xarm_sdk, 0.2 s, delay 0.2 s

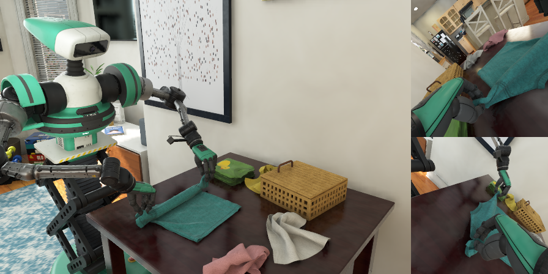R 480 -55 788, 1 3 -100, -10 99 3, 0, tips 16 42 122, 23 57 124, 6 57 124, -10 43 56, -22 42 51. L 476 270 785, 20 -5 -98, -96 20 -21, 0, tips 16 -43 122, 23 -58 125, 6 -58 124, -10 -43 56, -22 -42 51. Camera 1264 -603 1352, -63 71 -32, 75 66 -3
right.set_servo_cartesian([480.5, -55.3, 788.3, 178.1, 0.6, -174.0])
right.set_gripper_position(0)
right.move_thumb(15.7, 42.3, 122.0)
right.move_index(23.2, 57.0, 124.2)
right.move_middle(6.4, 57.0, 123.9)
right.move_ring(-10.4, 42.5, 56.0)
right.move_little(-21.8, 41.8, 50.7)
left.set_servo_cartesian([476.1, 270.5, 784.8, -167.9, -0.4, -102.1])
left.set_gripper_position(0)
left.move_thumb(16.3, -42.9, 121.9)
left.move_index(23.2, -58.1, 125.0)
left.move_middle(6.1, -57.6, 124.3)
left.move_ring(-10.1, -43.2, 55.9)
left.move_little(-21.8, -41.5, 51.0)

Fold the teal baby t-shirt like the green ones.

right.set_servo_cartesian([473.8, -55.7, 771.0, 178.1, 0.6, -174.1])
right.move_thumb(16.9, 51.4, 118.5)
right.move_index(22.2, 51.6, 122.2)
right.move_middle(6.3, 52.9, 121.6)
right.move_ring(-10.6, 42.8, 55.8)
right.move_little(-21.3, 41.8, 50.6)
left.set_servo_cartesian([468.8, 270.8, 767.4, -167.8, -0.3, -102.1])
left.move_thumb(16.4, -52.7, 118.0)
left.move_index(22.3, -52.0, 122.6)
left.move_middle(6.3, -52.0, 122.0)
left.move_ring(-10.2, -43.5, 55.7)
left.move_little(-21.4, -41.5, 50.9)
